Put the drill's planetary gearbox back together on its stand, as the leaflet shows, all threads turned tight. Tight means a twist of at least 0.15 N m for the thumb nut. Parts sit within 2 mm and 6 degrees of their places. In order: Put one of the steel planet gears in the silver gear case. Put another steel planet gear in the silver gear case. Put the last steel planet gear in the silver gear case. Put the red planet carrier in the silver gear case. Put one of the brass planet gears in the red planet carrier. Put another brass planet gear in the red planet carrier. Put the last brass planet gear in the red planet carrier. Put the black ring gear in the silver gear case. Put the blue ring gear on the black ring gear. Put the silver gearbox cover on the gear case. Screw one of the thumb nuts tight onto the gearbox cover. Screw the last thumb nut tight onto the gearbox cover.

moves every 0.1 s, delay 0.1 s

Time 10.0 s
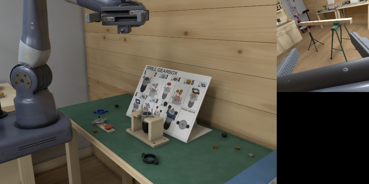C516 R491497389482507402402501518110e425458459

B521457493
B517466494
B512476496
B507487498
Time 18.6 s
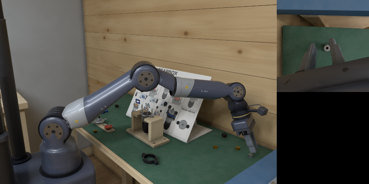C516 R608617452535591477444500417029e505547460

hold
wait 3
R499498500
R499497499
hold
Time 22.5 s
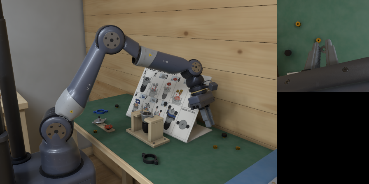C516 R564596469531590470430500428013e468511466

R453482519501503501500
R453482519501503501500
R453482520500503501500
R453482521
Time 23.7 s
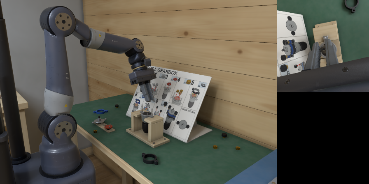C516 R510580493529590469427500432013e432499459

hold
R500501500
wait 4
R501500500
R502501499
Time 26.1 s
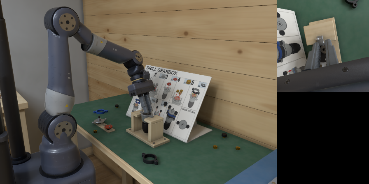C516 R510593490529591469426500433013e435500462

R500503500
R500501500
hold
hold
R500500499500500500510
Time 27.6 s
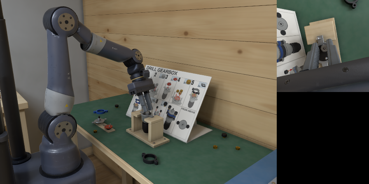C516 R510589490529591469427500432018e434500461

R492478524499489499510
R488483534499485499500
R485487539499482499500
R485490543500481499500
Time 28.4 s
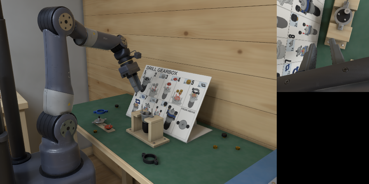C516 R498575523543589485466500406028e431500464

R481495551500481498500
R481495551500481499500
R481496551500482499500
R481499550501483499500
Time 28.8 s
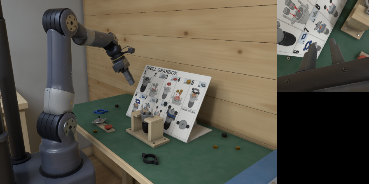C516 R490573545548588497494499400028e432501473

R482502546501485499500
R486504534501488499500
R492504520501493499500
R496502509
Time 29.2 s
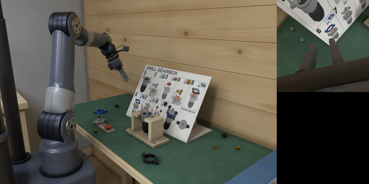C516 R483574563549587507514500401028e432503481

R499501502500499500500
R500499499
hold
hold
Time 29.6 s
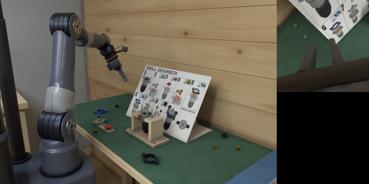C516 R482575565549587508516500401028e432504481

hold
hold
R501499498
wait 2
R500500499
hold
R500501502
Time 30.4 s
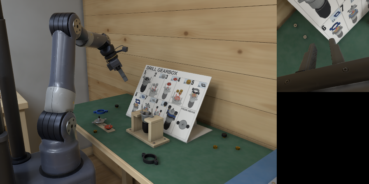C516 R482574565549587508516500401028e432503481

R501504508
R504510516501500499500
R509517526501500498500
R514523531500501498500
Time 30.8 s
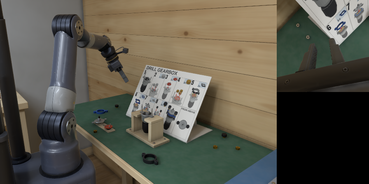C516 R484579572550586508516500401028e434506488

R518527532500502498500
R522530531501503498500
R525530530501503498500
R527531528501504498500
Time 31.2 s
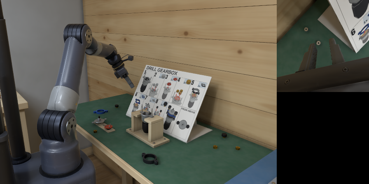C516 R493592586553585506511500401028e440517505

R526530526501504498500
R526530525501503498500
R527530522501503497500
R525529518500504498500
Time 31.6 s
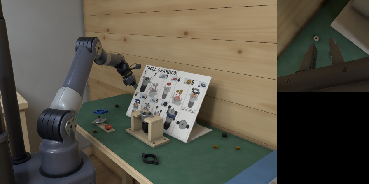C516 R505606597556583503506500400028e447531519

R518524513500503499500
R513519507501502499500
R507512502
R502506500
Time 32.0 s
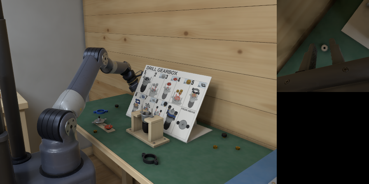C516 R511615602557582501502500400028e451540525

hold
hold
hold
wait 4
R499502499
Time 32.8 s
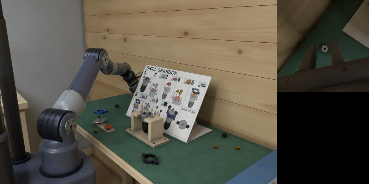C516 R511615602557582501502500400028e451540525

R499506500
R499510500
R500511499
R500509499
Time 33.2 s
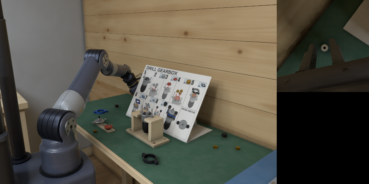C516 R511620602557582501502500400028e451542526

R500504499
R500501499
hold
R500499499500500500472
hold
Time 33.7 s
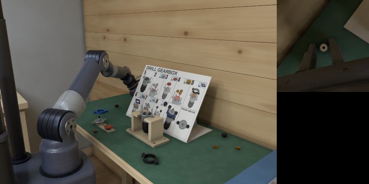C516 R511621602557582501502500400028e451543527

hold
hold
hold
hold
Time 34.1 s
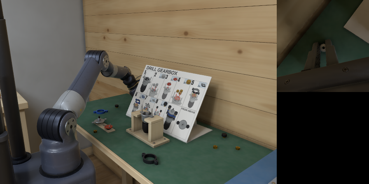C516 R511621602557582501502500400013e451543527

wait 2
R499496499
R498492499
R491487498500503500500
R482485497500508500500
R470484492500516499500
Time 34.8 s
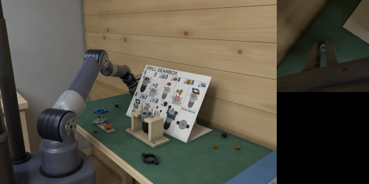C516 R509618602557582500500500400013e450541526

R461483484500522500500
R459481473500528500500
R461480463500532500500
R467480455499535500500
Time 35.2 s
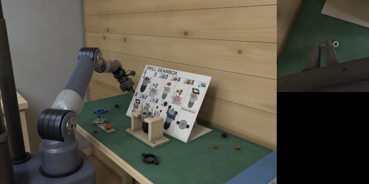C516 R492610594554582480464501407013e441537526

R473479449499537501500
R480480446499538501500
R484480444500540500500
R488482445500540500500
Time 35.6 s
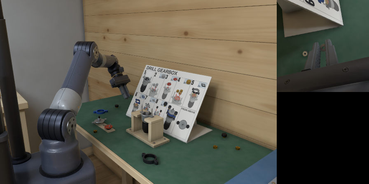C516 R481602572535582455421501439013e441529519

R491482445499540501500
R493483446499541501500
R495483448500541501500
R497484450500541500500
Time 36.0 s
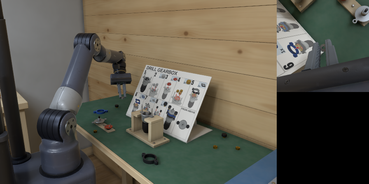C516 R477595550504582443400501494013e447519507

R499485452500541500500
R501486455500541501500
R503486457500541501500
R505487460500540500500
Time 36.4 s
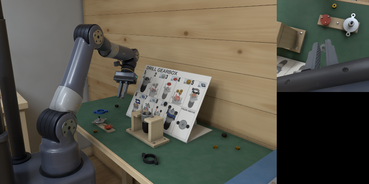C516 R477588530470582452415500553013e451511490

R506488463500539500500
R509489464499539500500
R511489466500539500500
R513489468500539500500
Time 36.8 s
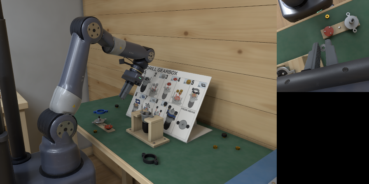C516 R480584514447582477460500592013e451505474

R516490470500539500500
R520492472499539500500
R523493475500538500500
R529494480500539500500
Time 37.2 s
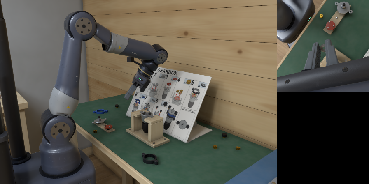C516 R488580502443582510518500598013e448502463

R534496486500536500500
R531502494499528500500
R525507500499521499500
R515509502500512499500
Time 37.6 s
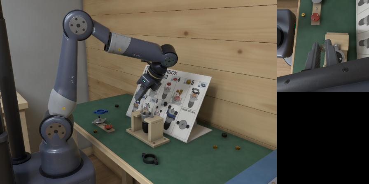C516 R501579497455582536563501578013e450503459

R505507501
R501504500
hold
hold
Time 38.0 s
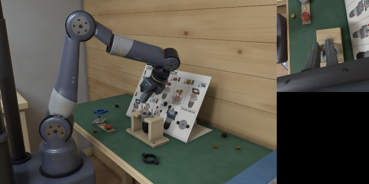C516 R504582497458582539568500574013e452503459

R499500499500500500500
hold
R499503500
R499507500
R499513500
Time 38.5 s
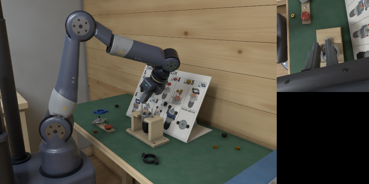C516 R503583497458582539568500574013e452503459

R500517500
R500515500
R500511499
R499508499
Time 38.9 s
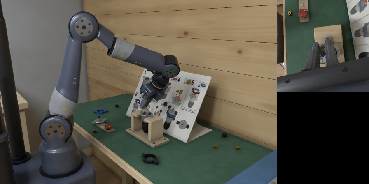C516 R503589497458582539568500574013e455504459

R500506500
R500505500
R499505499
R499504499
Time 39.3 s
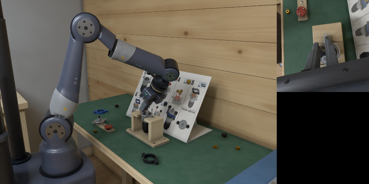C516 R503592497458582539568500574013e456504460

R499504499
hold
hold
hold
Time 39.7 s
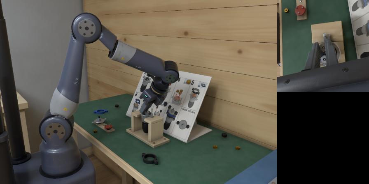C516 R503594497458582539568500574013e456505460

R499500499500500500510
R499500499500500500505
hold
R500499500
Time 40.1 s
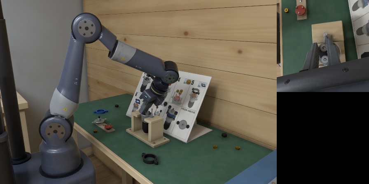C516 R503594497458582539568500574018e456505460

hold
R500499500
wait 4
R500500500
hold
hold
R499500500
hold
hold
R500495500
R500489500500499500500
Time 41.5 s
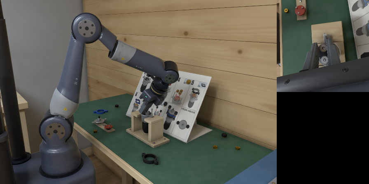C516 R503594498458582539568500574018e456505460

R499482501500498500500
R496478503500495500500
R491480510500486500500
R485486516499476500510
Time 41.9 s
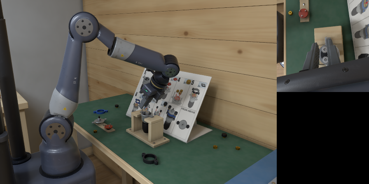C516 R503587498456582537565500576018e453504460

R480493522499468499500
R478498524500463499500
R478501525500461500500
R479503524500461500500
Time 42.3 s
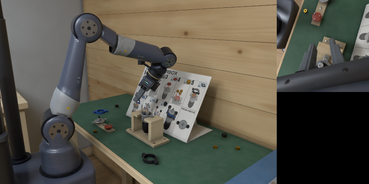C516 R495583507446583514525500597028e455505467

R480505524501461500500
R481506525501460499500
R483506526500461499500
R484507527500462499500
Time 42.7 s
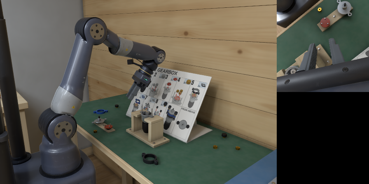C516 R485586520450583477458500591028e455509482

R485508528501462500500
R487508529501461500500
R488509530501461500500
R489511532501461500500
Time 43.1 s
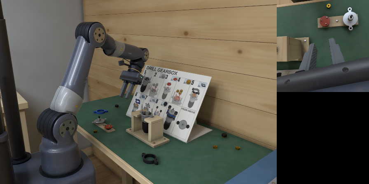C516 R480589533472584453415500552028e451513495

R492512534502461500500
R494512536502462500500
R496513538501461500500
R499515541501461500500
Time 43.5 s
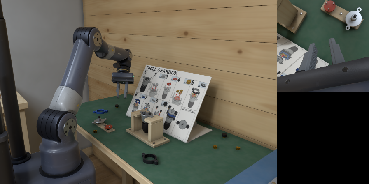C516 R476595549502585447400500496028e445519507

R504516542502461500500
R508517544502460500500
R514518545502461501500
R520519546501461501500
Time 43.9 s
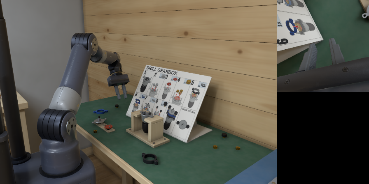C516 R478602568531585458420500440028e440526516

R528519543501462501500
R532518538502464501500
R531517530502470501500
R527516522501477500500
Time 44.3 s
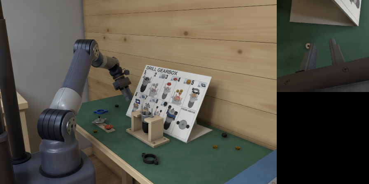C516 R490610586547586481463499407028e443531521

R517512512501486500500
R508508504
R504503500501499500500
hold
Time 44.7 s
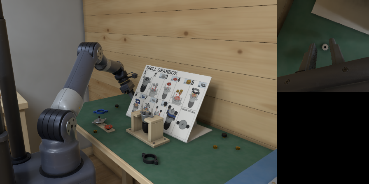C516 R496615591549586489480500402028e445533522

R500499498
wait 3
R500499498
hold
R500498498
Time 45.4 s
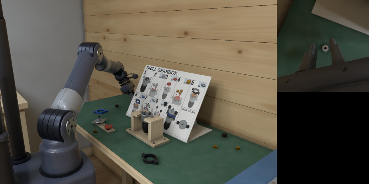C516 R496616591549586490480500402028e445533522

hold
hold
hold
R500503499
R500506499
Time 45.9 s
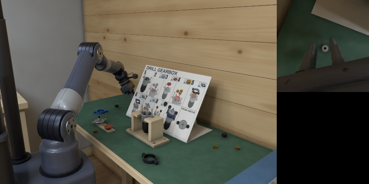C516 R496616591549586490480500402028e445533522

R500510498
R500512498
R500509499
R500504499
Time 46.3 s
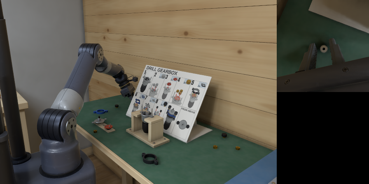C516 R496621591549586490480500402028e445535523

R500501499
hold
hold
R500499499500499500472
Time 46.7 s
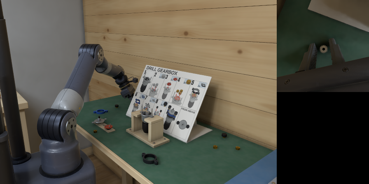C516 R497621591549586490480500402028e446535523

hold
hold
hold
hold
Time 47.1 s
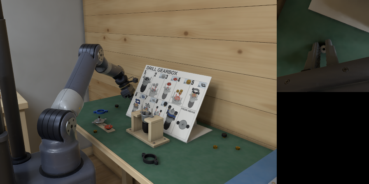C516 R497621591549586490481500402013e446535523

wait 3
R500495499
R498492499
R493486497501498500500
R487482495501494500500
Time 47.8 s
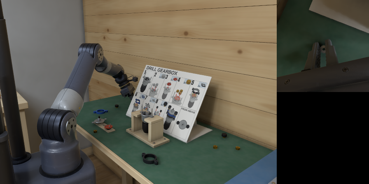C516 R495618591549586491482500402013e445533522

R479477489500489500500
R473475483499486501500
R474472474500485501500
R479472467500485500500
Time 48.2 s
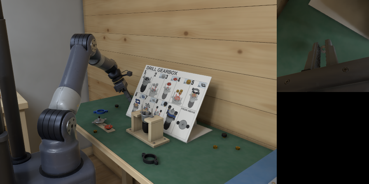C516 R485608584550587501501500400013e438520510

R486472460500486500500
R493474457500488500500
R500476454500490501500
R505478452500492501500
